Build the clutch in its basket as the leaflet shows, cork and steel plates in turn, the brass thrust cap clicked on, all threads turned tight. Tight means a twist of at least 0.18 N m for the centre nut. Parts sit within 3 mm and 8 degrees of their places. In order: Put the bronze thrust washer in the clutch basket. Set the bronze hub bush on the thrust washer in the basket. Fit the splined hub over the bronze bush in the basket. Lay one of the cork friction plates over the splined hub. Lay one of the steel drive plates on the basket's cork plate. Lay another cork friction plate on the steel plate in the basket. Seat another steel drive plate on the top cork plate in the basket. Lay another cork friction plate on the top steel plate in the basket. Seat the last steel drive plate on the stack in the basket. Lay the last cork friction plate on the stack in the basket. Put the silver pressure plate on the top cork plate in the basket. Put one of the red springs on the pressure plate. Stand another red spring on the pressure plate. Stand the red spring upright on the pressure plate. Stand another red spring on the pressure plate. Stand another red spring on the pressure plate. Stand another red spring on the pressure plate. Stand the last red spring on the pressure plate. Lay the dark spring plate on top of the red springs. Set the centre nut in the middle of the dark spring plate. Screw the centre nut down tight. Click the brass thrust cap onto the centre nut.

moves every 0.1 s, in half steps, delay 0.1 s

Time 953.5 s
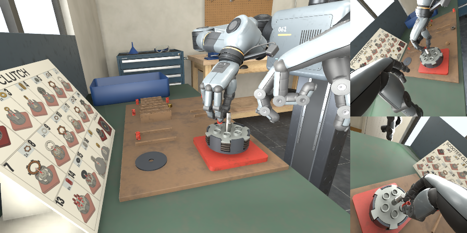C522 R529549372500600500426500433004t517535623i524557624m506555624r487542557e531505480 L547530322499600500583501444089t517508622i529395624m506411625r487460567e650497329

Lm500491499
hold
hold
Lt500490502i500501500m500504500
R499504502502500501500 Lt500484502i499506500m500509500
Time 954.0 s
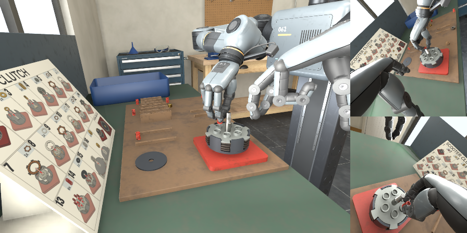C522 R529549372500600500426500433004t517535623i524557624m506555624r487542557e531505480 L547530322499600500583501444096t517513622i529398625m506393625r487460567e650497329

R499508502 Lt500482502i499509500m500512500
R500510500 Lt500487500i499508499m500512500
R500512500 Lt500488500i499508499m500512500
R499512502 Lt500486500i499509500m500512500
R500500500 Lt500484500i499511500m500512500
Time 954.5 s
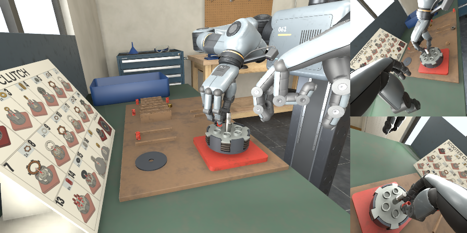C522 R528551372499600500426500433004t517535623i524557624m506555624r487542557e531506480 L547530322499600500583501444066t517492624i527410625m506409625r487460567e650497329

Lt500488500i499511500m500512500
R500500500 Lt500491500i499511500m500512500
Lt500493500i499512500m500512500
Lt500498500i499512500m500511500
Lt500497500i499507500m500505500
